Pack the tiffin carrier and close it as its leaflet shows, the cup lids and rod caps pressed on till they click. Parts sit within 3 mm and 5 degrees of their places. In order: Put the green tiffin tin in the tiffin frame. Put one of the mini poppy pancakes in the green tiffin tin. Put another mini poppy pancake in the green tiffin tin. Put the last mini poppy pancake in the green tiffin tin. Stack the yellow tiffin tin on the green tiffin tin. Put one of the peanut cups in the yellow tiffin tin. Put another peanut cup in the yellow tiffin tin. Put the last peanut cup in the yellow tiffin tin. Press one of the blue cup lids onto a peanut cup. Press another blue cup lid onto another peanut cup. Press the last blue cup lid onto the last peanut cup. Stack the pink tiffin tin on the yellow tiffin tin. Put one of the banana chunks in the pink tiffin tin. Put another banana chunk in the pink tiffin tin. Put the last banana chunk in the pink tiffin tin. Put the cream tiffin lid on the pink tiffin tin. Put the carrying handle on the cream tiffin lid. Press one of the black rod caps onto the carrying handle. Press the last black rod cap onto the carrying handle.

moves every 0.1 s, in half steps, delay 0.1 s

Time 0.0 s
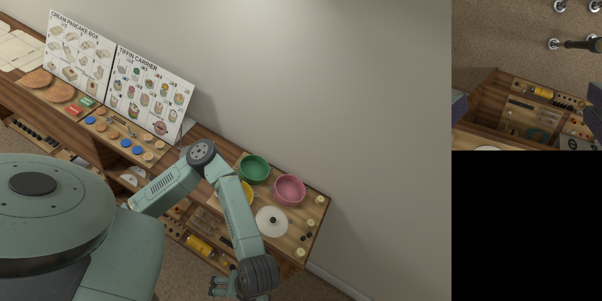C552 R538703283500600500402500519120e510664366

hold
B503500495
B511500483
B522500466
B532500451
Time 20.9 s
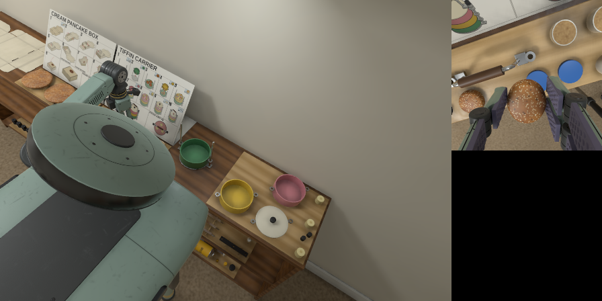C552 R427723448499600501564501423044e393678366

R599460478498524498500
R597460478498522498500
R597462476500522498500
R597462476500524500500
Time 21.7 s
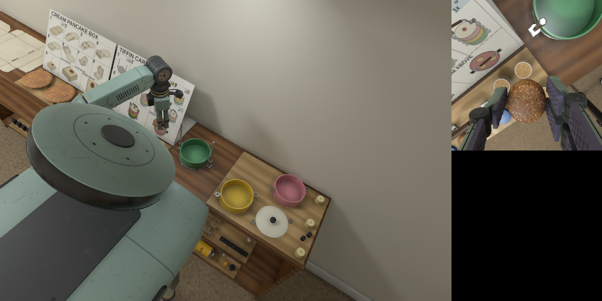C552 R468706439500600500534500406044e402668379

R599464476500524500500e547496567
R595482478500522500500
R593508478500522498500
R568550485498516498500
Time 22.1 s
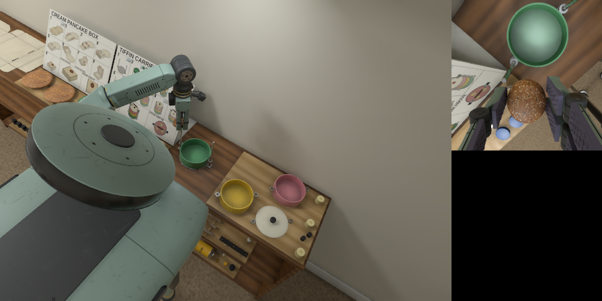C552 R488701434500600500519500402044e411667392

R537584492500508500500
R512604497
R502608500500502498500
R498600500
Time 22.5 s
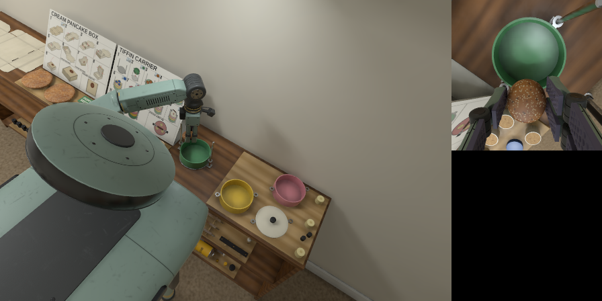C552 R496718432499600500513500401044e414671398

R500592500
R500570500
R500546500
R498524500
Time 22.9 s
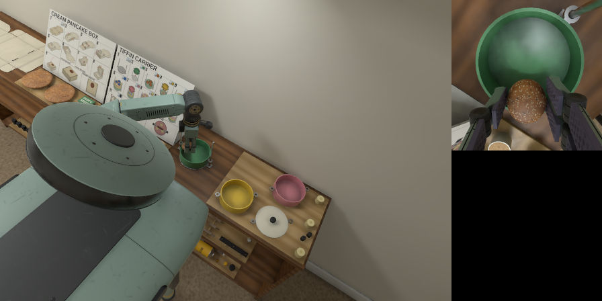C552 R496735432500600500512500401044e412680400

R500508500
hold
hold
R500518500
R500538500
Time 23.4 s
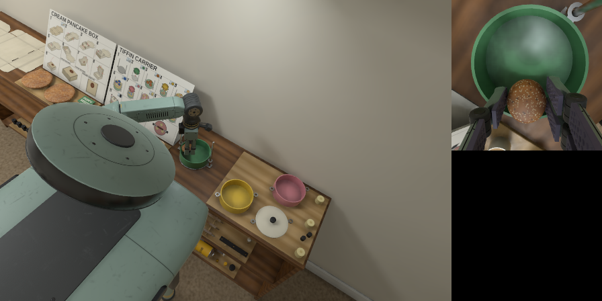C552 R496737432500600500512500401044e411682400

R500550500
R500546500
R500538500
R500526500
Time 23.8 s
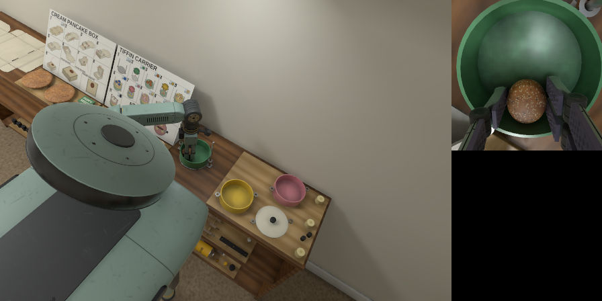C552 R496746432500600500512500401044e411686401

R500514500
R498506500500500500509
hold
hold
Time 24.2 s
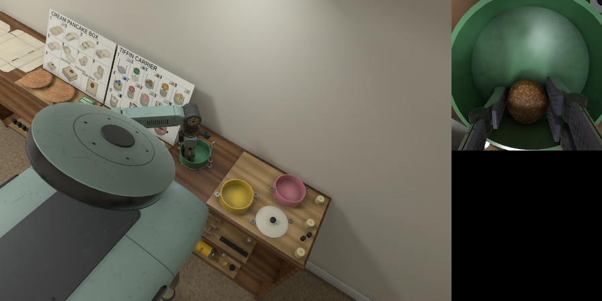C552 R496750432500600500512500401045e410687401

hold
hold
hold
R500474500
R500444500
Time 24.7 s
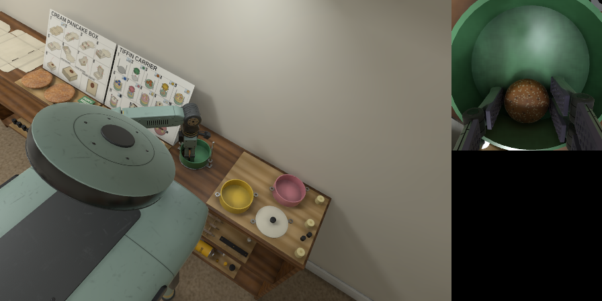C552 R495750432500600500512500401053e410687401

R500414500
R500400500
R502390500
R500388500
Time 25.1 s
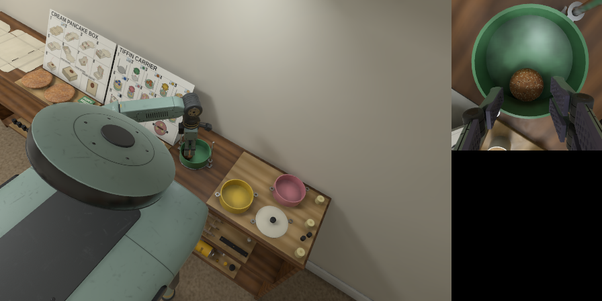C552 R495734432500600500512500401053e411680399

R500390502
R494394503500498500500
R471410509500492500500
R442430518500484502509
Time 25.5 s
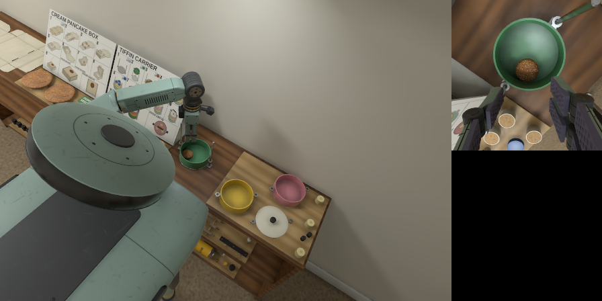C552 R495711433501600500513500401053e414670397

R415466525498478502500
R405506528498476500500
R398528530500474500500
R398532530500472500500
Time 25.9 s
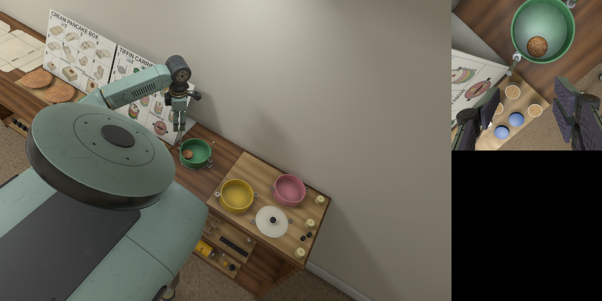C552 R480703437501600500526500403062e408670389

R400532530500474502500
R398532530500474502500
R400532530500474502500e475502451
R398534530502474502500e480486446
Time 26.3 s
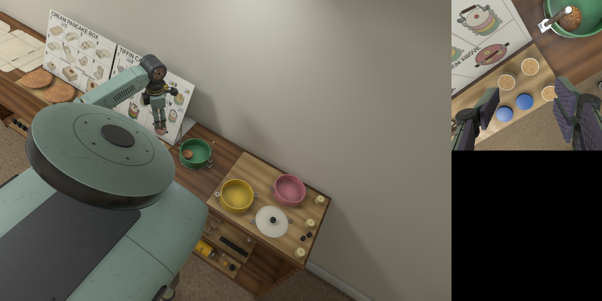C552 R459710443501600499544499410062e399676380

R398532530502474502500e482494456
R398532530502474500500
R398534530500474500500
R400532530500474502500
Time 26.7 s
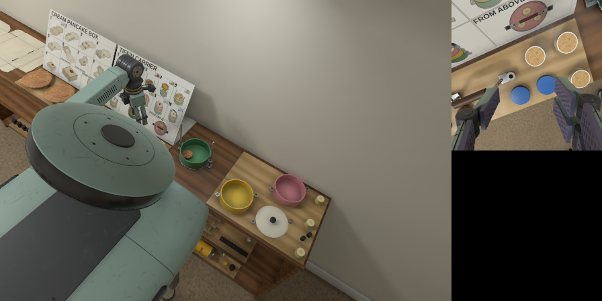C552 R437717449501600500560499420062e395676372

R400532530500474502500
R402532530502474500500
R403534528502474502500
R403536528502474502500
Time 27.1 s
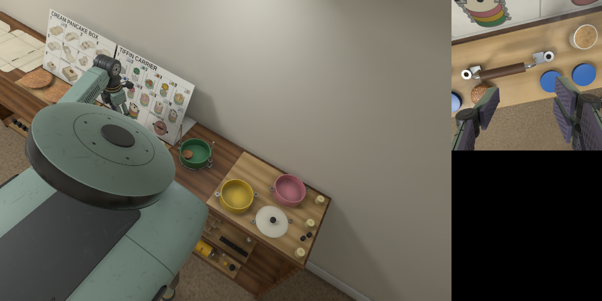C552 R416724455501600500574499433062e393680370

R411540527500478502500
R423544524502480502500
R450542517502486502500
R477536510
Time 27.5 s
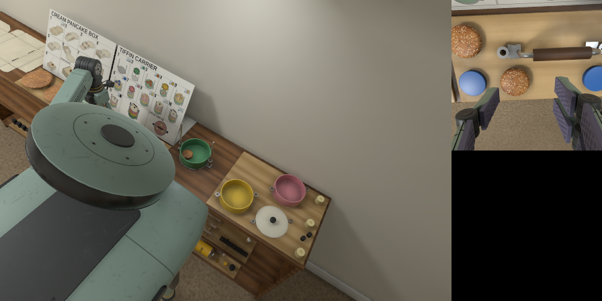C552 R398732460500600500584499446062e393685371

R493520505
R500510502500500500500
hold
R502500500
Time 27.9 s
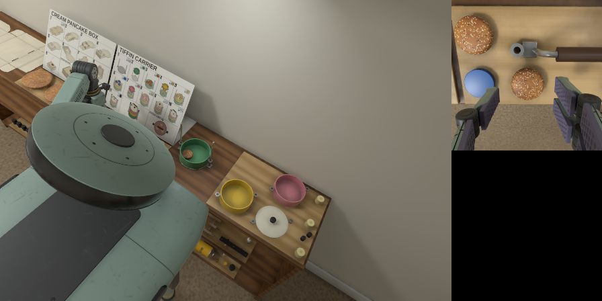C552 R394737462500600500586500449062e392687372

R500502500
R502520500
R502542500
R502554500
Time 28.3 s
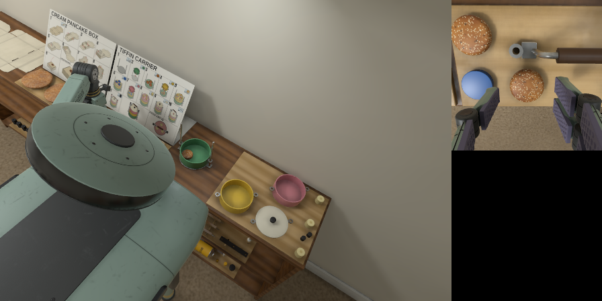C552 R395740462500600500586500449062e392688372

R500552500
R500542500
R500530500
hold
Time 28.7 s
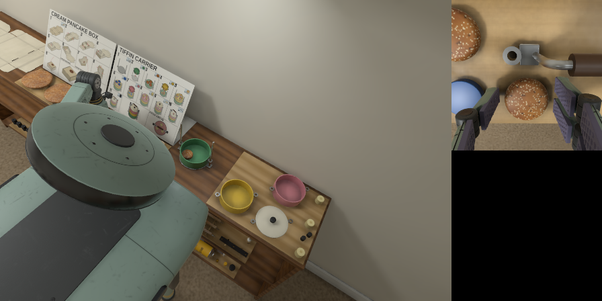C552 R395750462500600500586500449062e391693372

R500504500
R500500500
R500500500500500500481
hold
hold
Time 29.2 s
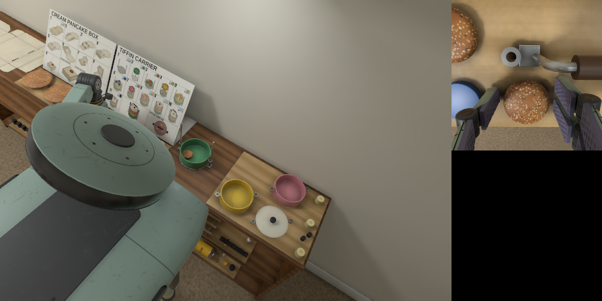C552 R395751462500600500586500449061e391694372

hold
hold
hold
hold
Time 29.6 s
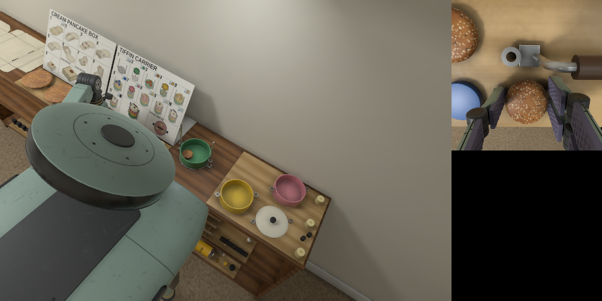C552 R395751462500600500586500449047e391694372

hold
hold
hold
R500472500
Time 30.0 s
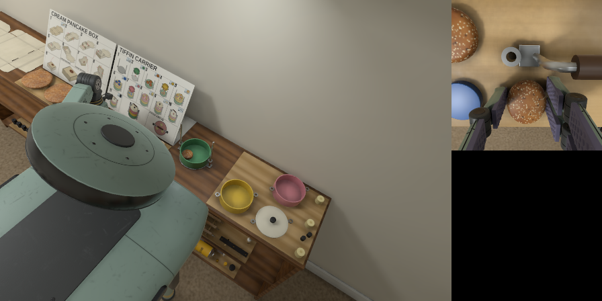C552 R395751462500600500586500449044e391694372

R504440498500498500500
R517416490500494500500
R534412479500488500500
R560432464500480500500
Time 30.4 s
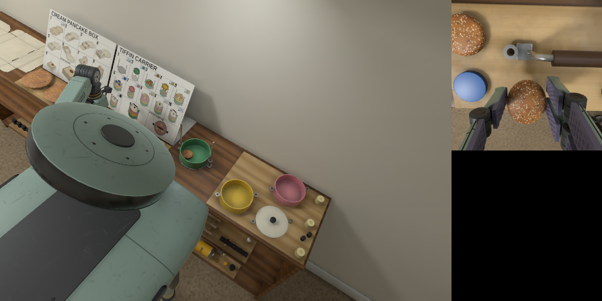C552 R397738460500600500587500451044e392689371

R579460452500472500500
R592484445500468500500
R596496444498466500500
R596502444498466498500
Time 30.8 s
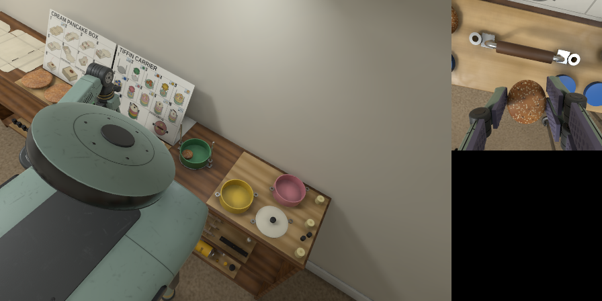C552 R414730450499600501595501469044e391681364

R596502444498466498500
R596500444498466498500
R599502442498464498500
R598502444500464498500
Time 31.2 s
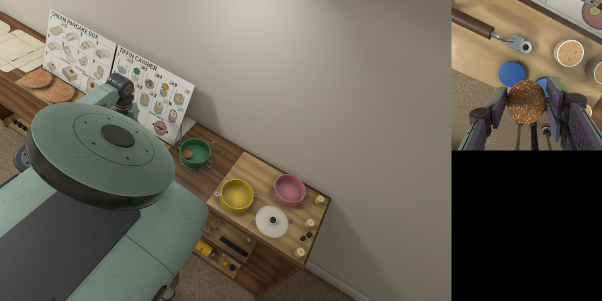C552 R434730439499600500600501493044e392677360

R600502444500466498500e508480503
R600502452498468498500e505504527
R605502459498466498500e510500541
R608502467498466498500e516502558
